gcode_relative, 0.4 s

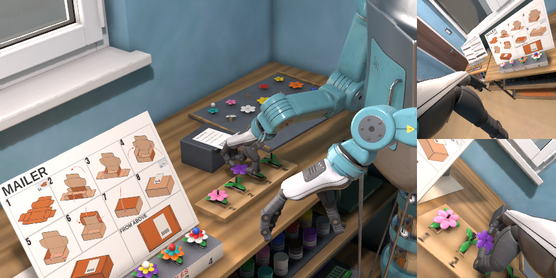R 419 -177 62, 0 0 -100, 68 -73 0, 21, tips 17 21 106, 17 71 108, 6 44 67. L 408 387 294, 0 1 -100, -99 12 0, 96, tips 15 12 123, 21 -106 124, 4 -106 125. Base. Camera 654 1257 971, -9 -87 -49, -99 13 -4

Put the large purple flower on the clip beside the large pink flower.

T1 G91 G1 X5.4 Y6.8 Z-0.2 A0.0 B0.0 C0.0 S18.8
